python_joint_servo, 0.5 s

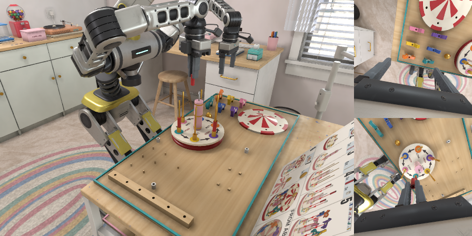R joints 122 23 -95 95 -60 96 3, 395 -55 252, 0 -1 -100, 94 -35 0, 12. L joints -26 132 33 113 124 -76 40, 384 270 185, 0 0 -100, 0 -100 0, 110. Torso joints 222. Base. Camera 793 -739 527, -49 72 -50, 83 56 0
right.servo_j([2.128, 0.401, -1.652, 1.654, -1.052, 1.673, 0.047])
right.gripper.move(0.012)
left.servo_j([-0.460, 2.300, 0.570, 1.968, 2.167, -1.326, 0.693])
left.gripper.move(0.110)
torso.move(0.222)
base.move(0.000, 0.000, 0.000)

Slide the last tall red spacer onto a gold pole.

right.servo_j([2.075, 0.195, -1.629, 1.523, -1.082, 1.636, -0.099])
right.gripper.move(0.009)
left.servo_j([-0.457, 2.299, 0.571, 1.966, 2.169, -1.329, 0.692])
torso.move(0.220)
